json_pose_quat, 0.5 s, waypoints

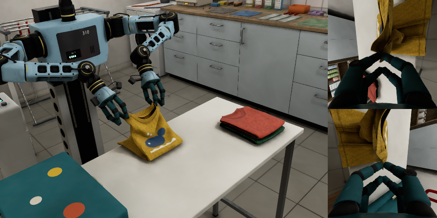R 558 -91 136, 65 17 -74, 75 0 66, 0, tips 19 -5 130, 19 10 131, -19 5 131, -19 -4 132. L 558 85 136, 66 -17 -74, -75 0 -67, 0, tips 19 5 130, 19 -10 132, -19 -4 131, -19 4 131. Base. Camera 1431 -587 688, -69 55 -47, 65 76 -6
{"right": {"position": [0.558, -0.091, 0.136], "rotation": [0.193, 0.637, 0.679, 0.308], "gripper": 0.000, "thumb": [0.019, -0.005, 0.130], "index": [0.019, 0.010, 0.131], "middle": [-0.019, 0.005, 0.131], "ring": [-0.019, -0.004, 0.132]}, "left": {"position": [0.558, 0.085, 0.136], "rotation": [0.194, -0.635, 0.681, -0.308], "gripper": 0.000, "thumb": [0.019, 0.005, 0.130], "index": [0.019, -0.010, 0.132], "middle": [-0.019, -0.004, 0.131], "ring": [-0.019, 0.004, 0.131]}, "base": [0.000, 0.000, 0.000]}

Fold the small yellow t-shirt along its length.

{"right": {"position": [0.534, -0.090, 0.105], "rotation": [0.246, 0.611, 0.662, 0.357], "thumb": [0.019, 0.024, 0.109], "index": [0.019, -0.035, 0.093], "middle": [-0.019, -0.038, 0.091], "ring": [-0.019, 0.039, 0.090]}, "left": {"position": [0.533, 0.085, 0.106], "rotation": [0.246, -0.609, 0.663, -0.358], "thumb": [0.019, -0.026, 0.107], "index": [0.019, 0.037, 0.090], "middle": [-0.019, 0.038, 0.091], "ring": [-0.019, -0.038, 0.091]}}
